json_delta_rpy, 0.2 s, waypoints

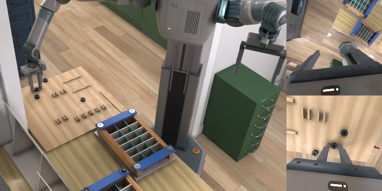R 347 -745 883, 0 0 -100, 83 -55 0, 38. L 576 357 1454, 0 0 -100, 0 -100 0, 128. Base. Camera 1837 225 2320, -74 -17 -65, -28 96 7

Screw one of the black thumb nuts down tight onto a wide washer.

{"right": {"position": {"x": -0.5, "y": 0.5, "z": -0.4}, "grip": 0.00}, "left": {"position": {"x": 0.2, "y": -0.2, "z": 0.0}, "rotation": {"roll": -0.1, "pitch": 0.1, "yaw": 0.0}}, "base": {"forward": 0.0, "left": -0.1, "turn_left": 0.0}}
